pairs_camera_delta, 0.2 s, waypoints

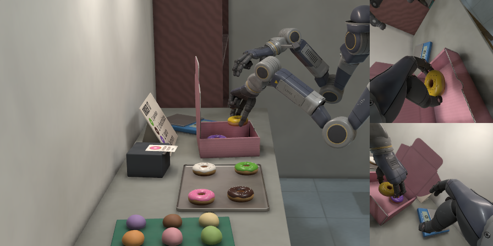R 228 -167 2170, -39 92 4, -81 -32 -49, 80, tips 15 -1 124, 24 94 126, 6 94 125, -10 40 66, -21 39 59. L 184 -12 2046, -35 91 20, 20 28 -94, 61, tips 15 -9 124, 24 -85 126, 6 -84 125, -10 -42 58, -22 -41 53. Base. Camera 618, -2 -97 -26

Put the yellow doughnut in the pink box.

R: position x=+0 y=+0 z=-1 rotation rx=+0.1 ry=+0.0 rz=+0.0 grip=+1 thumb thumb_x=+0 thumb_y=+0 thumb_z=+0 index index_x=+0 index_y=+0 index_z=+0 middle middle_x=+1 middle_y=+0 middle_z=+0 ring ring_x=+0 ring_y=+0 ring_z=+0 little little_x=+0 little_y=+0 little_z=+0 | L: position x=+2 y=+33 z=+13 rotation rx=+0.2 ry=+0.1 rz=+0.1 grip=-15 thumb thumb_x=+0 thumb_y=-5 thumb_z=+0 index index_x=+0 index_y=+3 index_z=+0 middle middle_x=+0 middle_y=+3 middle_z=+0 ring ring_x=+0 ring_y=+0 ring_z=+0 little little_x=+0 little_y=+0 little_z=+0 | base forward=+0 left=+0 turn_left=+0.0
